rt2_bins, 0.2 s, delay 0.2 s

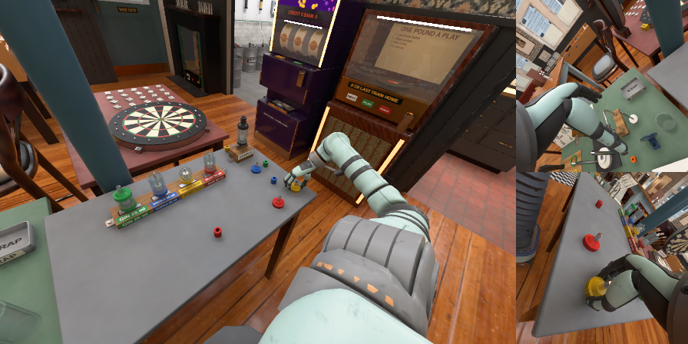R 265 -580 14, 0 0 -100, 67 74 0, 34, tips 13 16 104, 18 62 105, 3 62 105. L 516 205 284, 0 0 -100, -100 0 0, 81, tips 13 10 103, 18 -89 104, 3 -90 105. Base. Head -52 37. Camera 117 -70 515, 40 -63 -67, -78 -61 11

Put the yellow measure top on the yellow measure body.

0 133 133 138 128 128 132 196 128 128 128 128 128 128 128 128 128 128 128 128 128 128 128 0 128 128 128 128 128 128 128 128 128 128 128 128 128 128
